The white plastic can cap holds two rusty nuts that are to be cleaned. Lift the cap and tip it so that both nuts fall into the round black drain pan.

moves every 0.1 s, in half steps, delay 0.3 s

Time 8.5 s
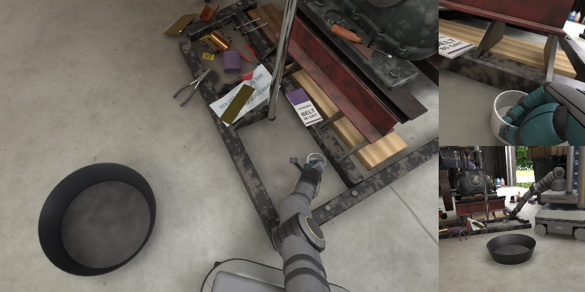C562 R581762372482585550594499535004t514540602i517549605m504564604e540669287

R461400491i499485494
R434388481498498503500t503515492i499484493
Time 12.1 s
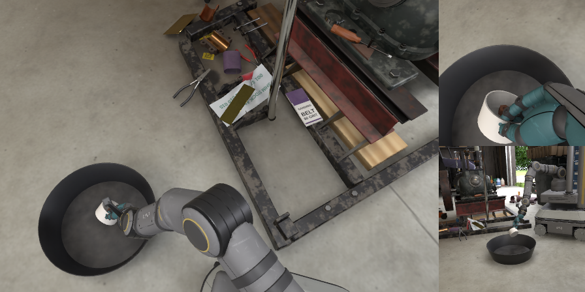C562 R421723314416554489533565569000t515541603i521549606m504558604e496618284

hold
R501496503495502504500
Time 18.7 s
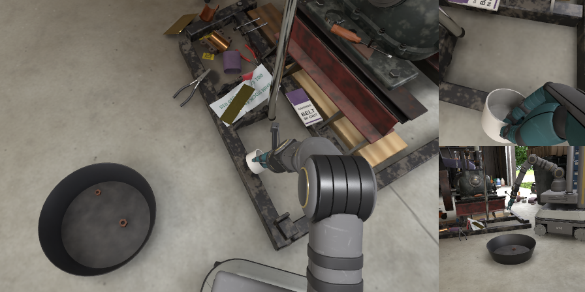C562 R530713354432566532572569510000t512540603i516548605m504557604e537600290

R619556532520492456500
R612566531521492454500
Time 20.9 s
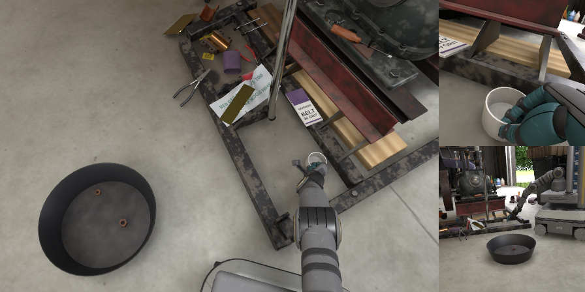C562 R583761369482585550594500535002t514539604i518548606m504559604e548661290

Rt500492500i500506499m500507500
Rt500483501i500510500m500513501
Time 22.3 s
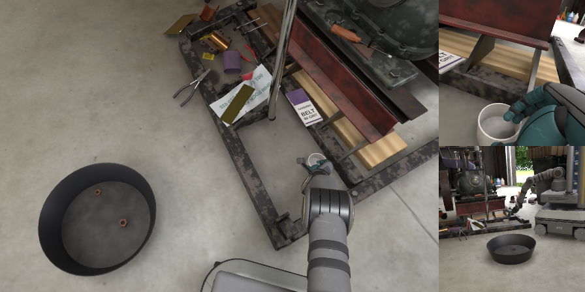C562 R584750366482585550594499535032t513519604i517560606m504567605e550645295

R503442490
R503468495
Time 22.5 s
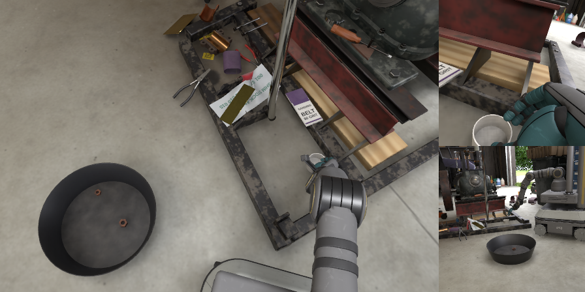C562 R585740364482585550594499535031t513519604i517560606m504564605e551634296

R501486498
hold
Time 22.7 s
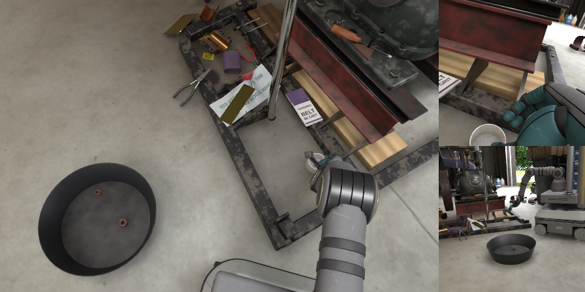C562 R585732363482585550594499535029t513519604i517560606m504561605e552625296

hold
hold
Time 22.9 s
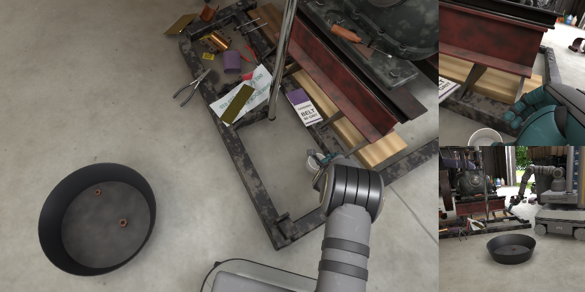C562 R585729362482585550594500535029t513519604i517560606m504561605e552622295

hold
hold
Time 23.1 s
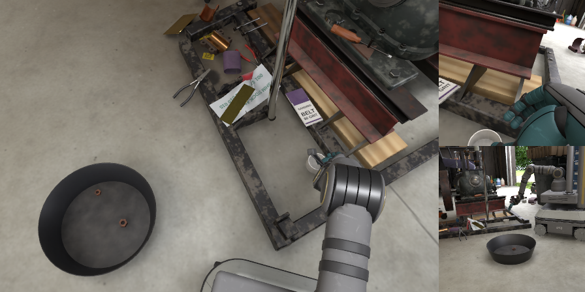C562 R585728362482585550594500535029t513519604i517560606m504560605e552621295

hold
hold
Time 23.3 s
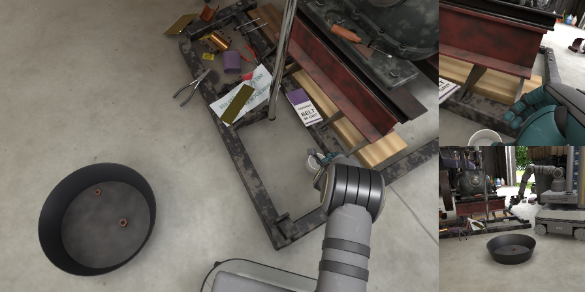C562 R585728362482585550594500535029t513519604i517560606m504560605e552621295

hold
hold
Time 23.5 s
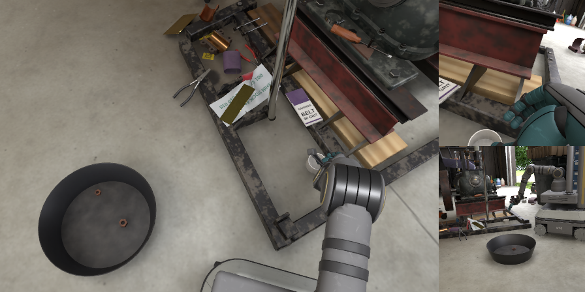C562 R585728362482585550594500535029t513519604i517560606m504560605e552621295

hold
hold
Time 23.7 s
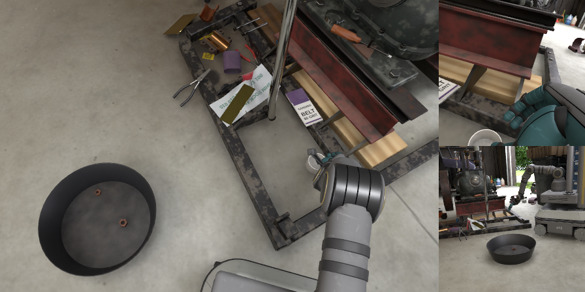C562 R585728362482585550594500535029t513519604i517560606m504560605e552621295

done
